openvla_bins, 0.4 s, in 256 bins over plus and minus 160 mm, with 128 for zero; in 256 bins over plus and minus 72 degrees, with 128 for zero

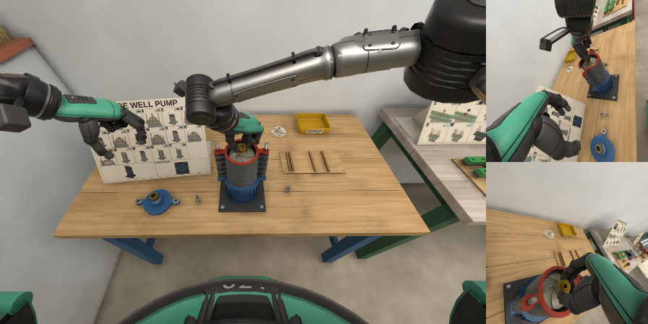R -5 -44 508, 0 63 78, 72 -54 44, 19, tips 16 31 124, 24 64 125, 6 65 125, -10 41 57, -22 40 52. L -271 -38 419, 0 63 78, -70 55 -45, 56, tips 15 -11 124, 24 -82 125, 6 -82 126, -10 -40 66, -21 -39 59. Base. Head 0 49. Camera 623, 0 -63 -78

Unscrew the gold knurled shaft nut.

128 128 128 128 71 57 10 128 128 128 128 128 128 128 128 128 128 129 127 128 129 127 128 128 128 128 128 128 152 128 128 128 128 128 128 128 128 128 128 128 128 128 128 128 128 128 128 128 128
